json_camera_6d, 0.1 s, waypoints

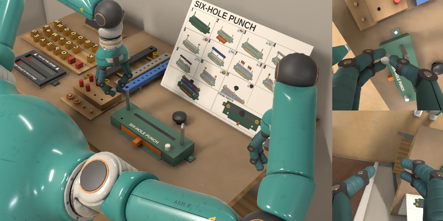R 226 116 957, 0 77 64, -86 -33 39, 40, tips 0 -29 146, 12 28 146, -12 28 146. L -146 -62 1314, -1 77 64, 93 -24 29, 3, tips 0 10 145, 12 -11 147, -12 -10 146. Base. Camera 909, 1 -77 -64
{"right": {"position": [0.226, 0.116, 0.957], "rotation": [-0.506, 0.546, -0.667, -0.862, -0.325, 0.388], "gripper": 0.040, "thumb": [0.000, -0.029, 0.146], "index": [0.012, 0.028, 0.146], "middle": [-0.012, 0.028, 0.146]}, "left": {"position": [-0.146, -0.062, 1.314], "rotation": [-0.373, -0.596, 0.711, 0.928, -0.235, 0.290], "gripper": 0.003, "thumb": [0.000, 0.010, 0.145], "index": [0.012, -0.011, 0.147], "middle": [-0.012, -0.010, 0.146]}, "base": [0.000, 0.000, 0.000]}

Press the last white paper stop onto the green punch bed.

{"right": {"position": [0.226, 0.115, 0.957], "rotation": [-0.515, 0.544, -0.662, -0.857, -0.331, 0.394], "gripper": 0.040, "thumb": [0.000, -0.029, 0.146], "index": [0.012, 0.028, 0.147], "middle": [-0.012, 0.028, 0.147]}, "left": {"position": [-0.125, -0.009, 1.324], "rotation": [-0.354, -0.601, 0.716, 0.935, -0.221, 0.277], "gripper": 0.000, "thumb": [0.000, 0.001, 0.140], "index": [0.012, -0.002, 0.143], "middle": [-0.012, -0.003, 0.143]}, "base": [0.000, 0.000, 0.000]}
